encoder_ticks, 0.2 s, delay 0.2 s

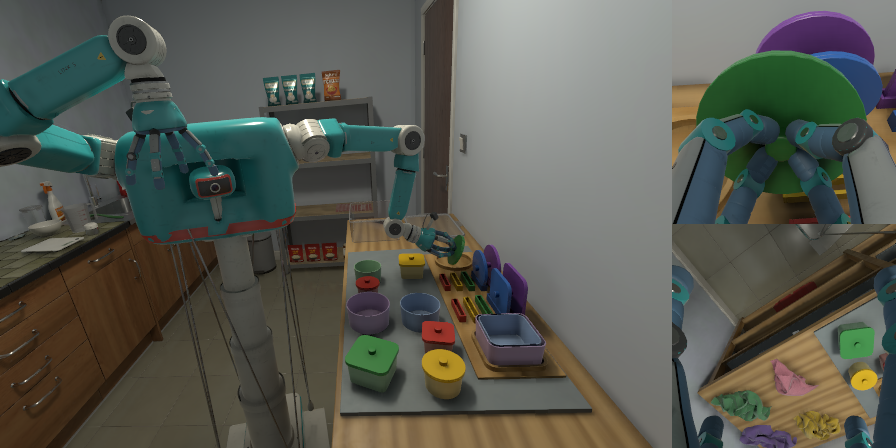R joints 102 24 -51 91 105 -112 3, 355 0 1386, 0 0 -100, 0 100 0, 126, tips 0 -73 123, 72 0 123, 0 72 123, -72 0 123. L joints -35 85 -55 106 -24 -80 -56, 11 722 978, 22 88 -41, 78 10 62, 13, tips 0 11 122, 13 0 122, 0 -15 123, -13 0 123. Torso joints 664. Base. Camera 1001 215 1485, -93 11 -34, 15 99 -9
3204,2323,1465,3088,3240,777,2088,126,0,-73,123,72,0,123,0,72,123,-72,0,123,1650,3019,1420,3251,1780,1138,1412,13,0,11,122,13,0,122,0,-15,123,-13,0,123,664,0,0,2048

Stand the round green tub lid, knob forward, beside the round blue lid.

3203,2324,1465,3090,3240,777,2089,126,0,-73,123,72,0,123,0,72,123,-72,0,123,1765,2889,1441,3078,1777,1100,1345,0,0,-11,108,-18,0,98,0,19,97,19,0,98,664,0,0,2048
